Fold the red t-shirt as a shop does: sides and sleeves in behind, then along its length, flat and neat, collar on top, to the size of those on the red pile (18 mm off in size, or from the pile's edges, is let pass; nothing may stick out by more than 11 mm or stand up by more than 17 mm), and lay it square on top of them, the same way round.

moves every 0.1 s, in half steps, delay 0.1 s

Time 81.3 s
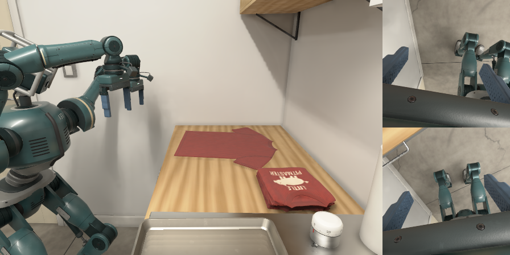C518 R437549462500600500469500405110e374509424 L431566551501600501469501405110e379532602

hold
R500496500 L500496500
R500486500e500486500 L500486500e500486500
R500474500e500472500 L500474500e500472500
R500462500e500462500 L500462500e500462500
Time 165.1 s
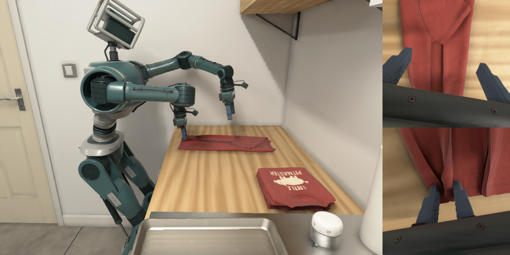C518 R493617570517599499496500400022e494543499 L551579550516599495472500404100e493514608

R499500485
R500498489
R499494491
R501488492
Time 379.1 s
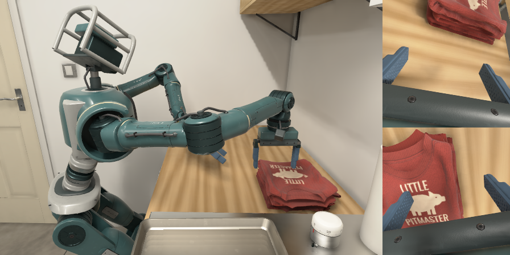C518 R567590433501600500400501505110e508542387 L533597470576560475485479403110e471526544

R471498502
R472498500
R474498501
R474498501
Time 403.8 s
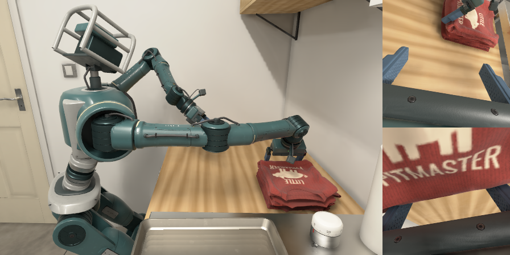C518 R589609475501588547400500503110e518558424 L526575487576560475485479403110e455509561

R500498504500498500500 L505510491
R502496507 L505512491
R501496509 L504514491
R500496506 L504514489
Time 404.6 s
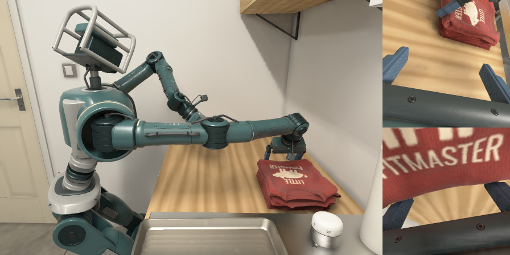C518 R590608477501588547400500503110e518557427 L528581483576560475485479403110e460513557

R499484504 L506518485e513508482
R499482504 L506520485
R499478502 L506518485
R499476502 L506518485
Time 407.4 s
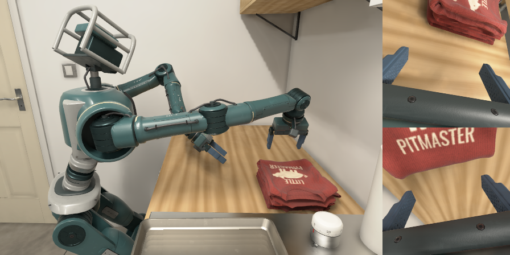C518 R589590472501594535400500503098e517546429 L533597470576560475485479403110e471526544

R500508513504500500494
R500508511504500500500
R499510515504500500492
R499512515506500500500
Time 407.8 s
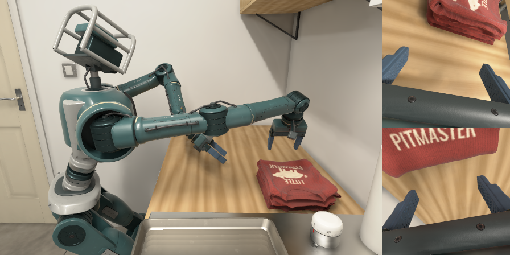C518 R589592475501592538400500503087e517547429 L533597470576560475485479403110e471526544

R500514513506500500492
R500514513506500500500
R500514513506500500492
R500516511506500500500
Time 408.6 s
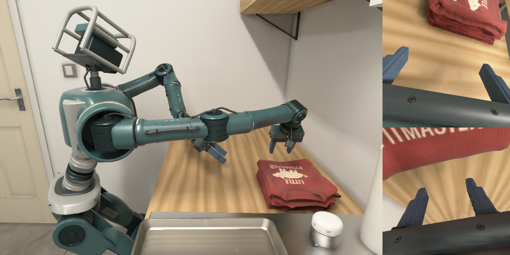C518 R589598480501589546400500503054e518552428 L533597470576560475485479403110e471526544

R501520503502500501494
R501520503
R499520504500500500494
R499520504
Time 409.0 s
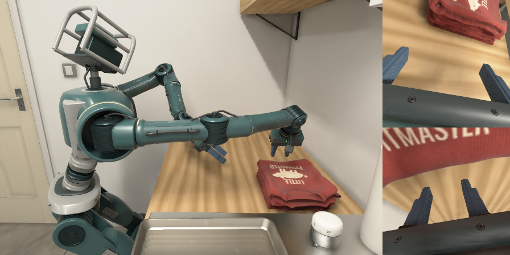C518 R589602481501588547400499503041e518554429 L533597470576560475485479403110e471526544

R499520502500500500495
R502518501
R500514500
R500512500
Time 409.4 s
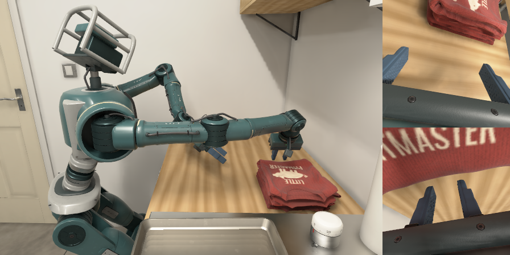C518 R589606481501588547400499503034e518556429 L533597470576560475485479403110e471526544

R499512497
R500512496
R500510494
R501508492
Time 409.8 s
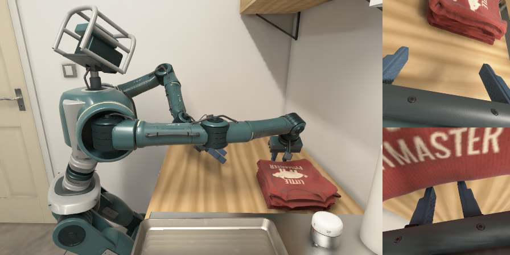C518 R589609480501588547400499503034e518558429 L533597470576560475485479403110e471526544

R500506494
hold
hold
R500500500500500500497
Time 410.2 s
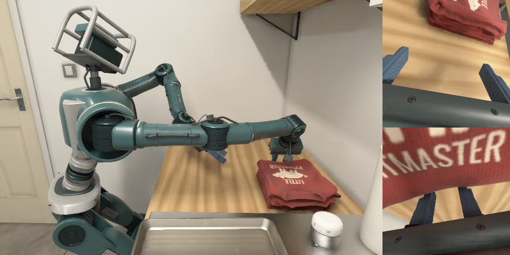C518 R589610479501588547400499503034e518558427 L533597470576560475485479403110e471526544

hold
hold
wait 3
R499500497500500500503
R500500496
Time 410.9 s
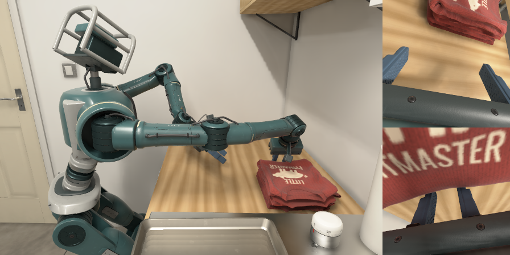C518 R589610479501588547400499503032e518558427 L533597470576560475485479403110e471526544

R500500494
R500500496500500500497
R500500496
R500500494
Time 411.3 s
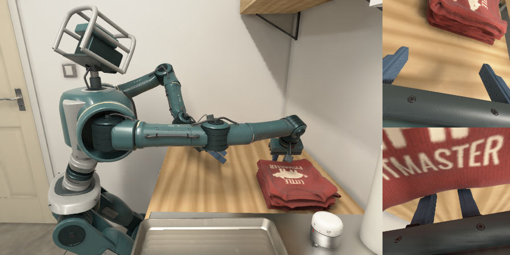C518 R589610478501588547400499503031e518558426 L533597470576560475485479403110e471526544

R500498494e499490491
R500498496
R500498496
R500502496500500500503
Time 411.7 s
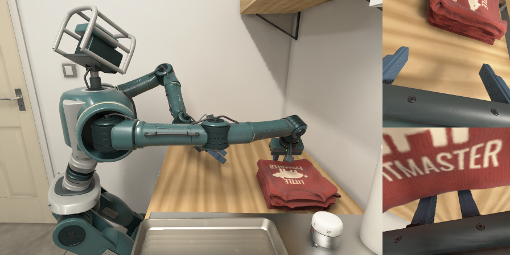C518 R589610477501588547400500503031e518557424 L533597470576560475485479403110e471526544

R500502494
R500500494
R500500496
R500500496
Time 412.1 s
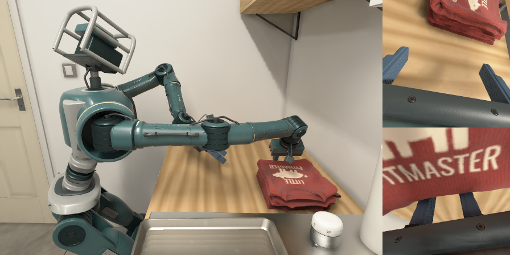C518 R589610476501588547400500503034e518557423 L533597470576560475485479403110e471526544

R500500496
R500500496
hold
hold
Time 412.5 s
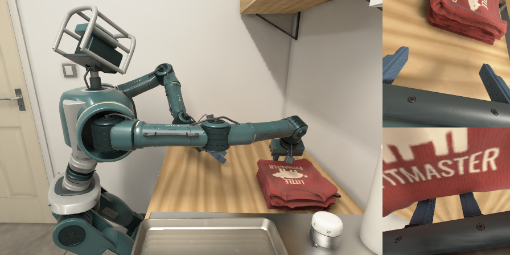C518 R588610475501588547400500503034e518557422 L533597470576560475485479403110e471526544

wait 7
R500502500
hold
hold
hold
hold
R500500500
R501500503
R500500504499502497500
R500500506
R500498504500500500500
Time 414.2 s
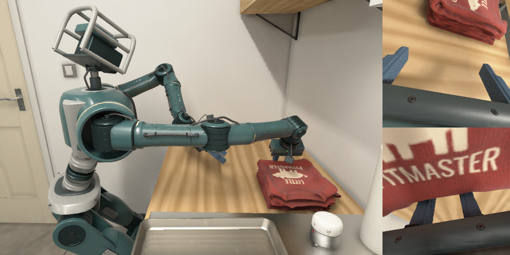C518 R588610476502588547400500503034e518557422 L533597470576560475485479403110e471526544

R500496504
R500496506
R500496506
R500494506500500500503
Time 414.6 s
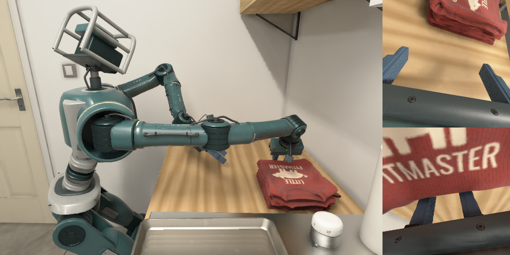C518 R589609477502588547400500504034e518557423 L533597470576560475485479403110e471526544

R500492504500500500503
R501492503500500500507
R501488503
R501482503500500500504
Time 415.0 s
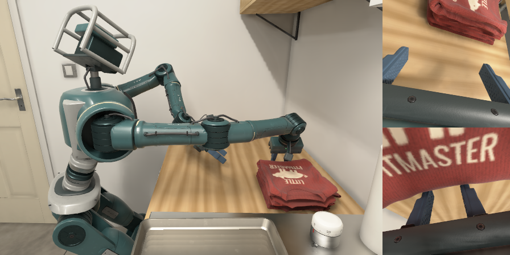C518 R589608478502588547400500503041e518556424 L533597470576560475485479403110e471526544

R501478503
R501476503500500500506
R501476503
R500474500498500499512
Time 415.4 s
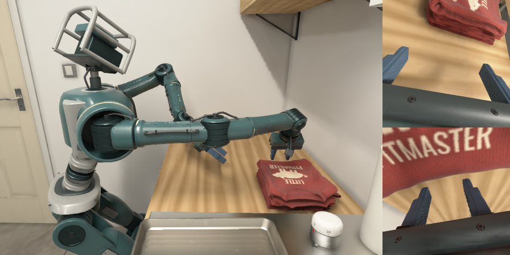C518 R589604478502588547400500503051e518554425 L533597470576560475485479403110e471526544

R501476498496500499500
R500478496494500500514
R500480494493500502500
R502480490494500500512
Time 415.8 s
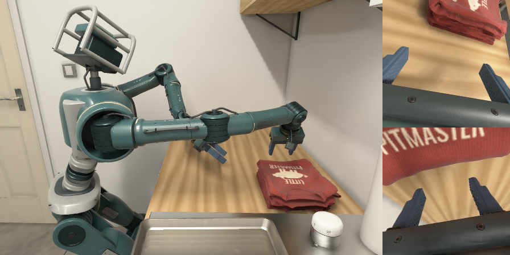C518 R589598478502590545400501504072e518551426 L533597470576560475485479403110e471526544

R500482487492500499500
R499482487494500500511
R500482487494500500500
R501486485494500500508
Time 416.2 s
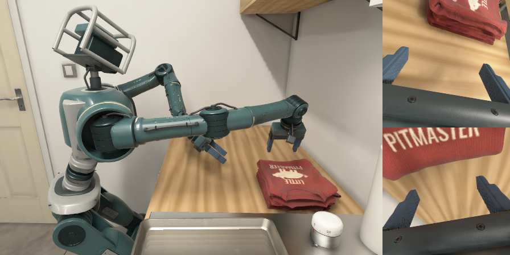C518 R589594476502592540400501504093e518548427 L533597470576560475485479403110e471526544

R500488487494500500500
R500488487496500500505
R500488489496500500500
R499490491496500500504
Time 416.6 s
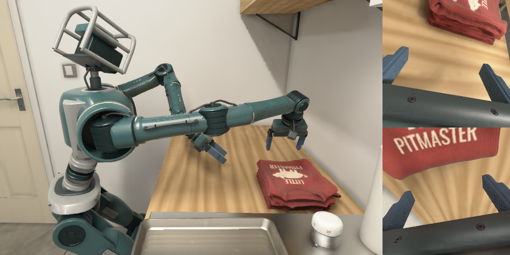C518 R589591473502593536400501504106e517546427 L533597470576560475485479403110e471526544

R499492491
R499494491
hold
R500498500
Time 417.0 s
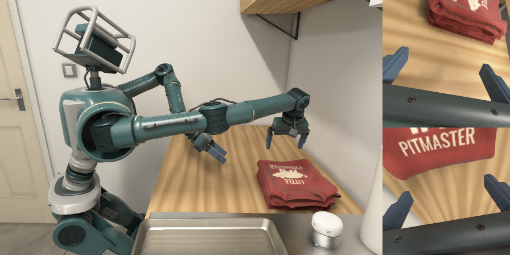C518 R589589471502594534400501504110e517545427 L533597470576560475485479403110e471526544

hold
hold
hold
R496498499498500499500 L499498502
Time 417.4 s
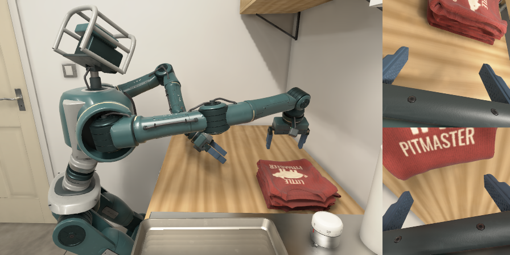C518 R589589471502594534400501504110e517545427 L533597470576560475485479403110e471526544

R491494495 L499496504
R486492491497500501500 L498492506
R485490490 L498492506
R479490488497500501500 L497490507
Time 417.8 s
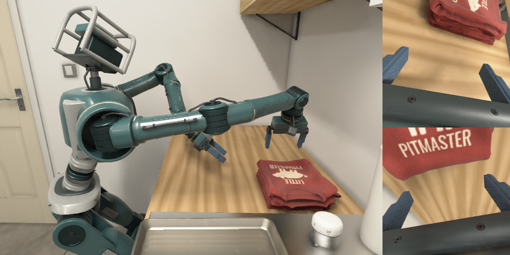C518 R587588470502594533400501504110e517544423 L533596471576560475485479403110e470526545

R475486486 L496486509
R471484485498500499500 L496484511
R470482484496500500500 L495484513
R467480481496500500500 L492484514
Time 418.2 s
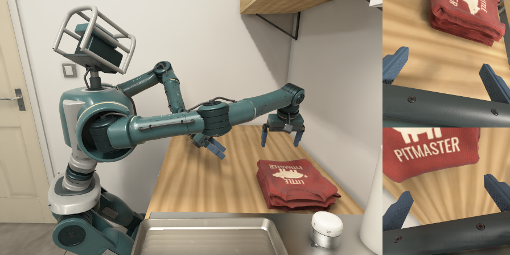C518 R582585467502595532400501504110e516542413 L532594473576560475485479403110e469524547

R465480480496500500500 L494482515e488480510
R464478478496500500500 L494480515
R461476479495500502500 L494480517
R459476478495498502500 L494478517
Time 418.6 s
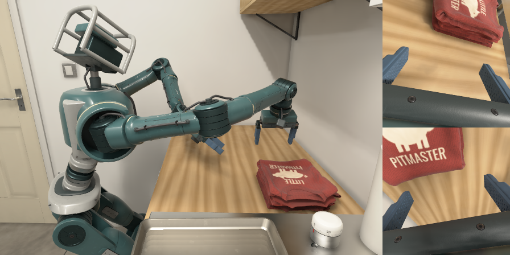C518 R575581463502596528400501504110e514539404 L531590476576560475485479403110e466520550

R459476478496498500500 L492478516
R460476476496500500500 L492478516
R460476476496500500500 L494478517
R459476478496500500500 L494480517
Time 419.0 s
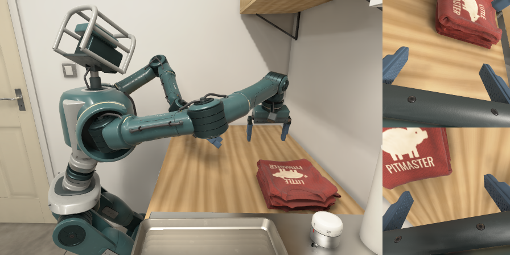C518 R566576459501597525400501503110e510536396 L529585479576560475485479403110e463517554

R461478479496500500500 L494480517
R463478480495500502500 L494480515
R465478480495500502500 L494482515e482480508
R467480481496500500500 L494482515
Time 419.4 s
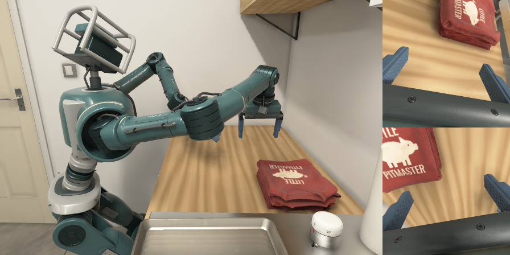C518 R558571454501598522400500504110e507534389 L528581483576560475484479403110e460514558

R468482482496500500500 L495484513
R472484483 L496484511
R475486486497498501500 L496486511
R479488488497498501500 L496488509
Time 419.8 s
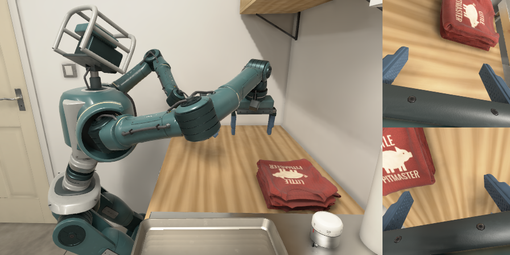C518 R551567451501598519400500504110e504533385 L527577486576560475485479403110e457511559

R483488489497500501500 L497492507
R486492492 L498494506
R489494494498500499500e492490493 L499494504
L499496502
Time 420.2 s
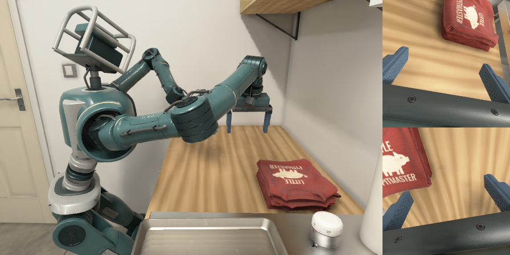C518 R547564448500598517400500503110e502533382 L526575487576560475485479403110e455509561

R498498499
hold
hold
hold
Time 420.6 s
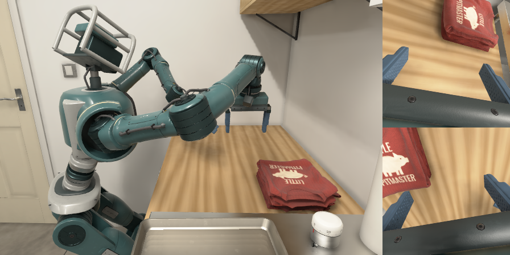C518 R547564448501599517400500503110e502531382 L526575488576560475485479403110e454509561

hold
hold
hold
hold
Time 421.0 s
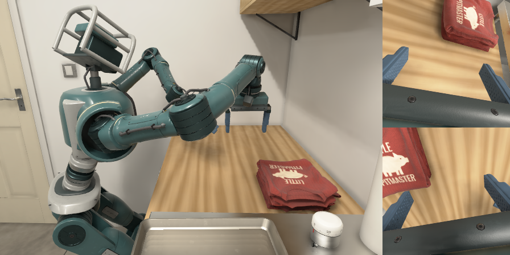C518 R547564448501599517400500503110e502531382 L526575488576560475485479403110e454509561

hold
hold
hold
hold
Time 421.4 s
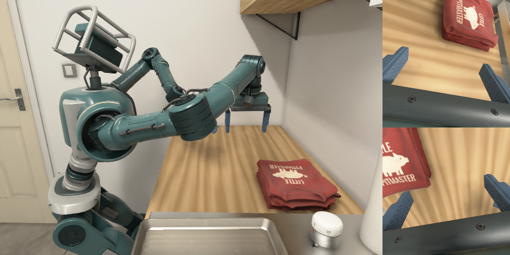C518 R547564448501599517400500503110e502531382 L526575488576560475485479403110e454509561

done
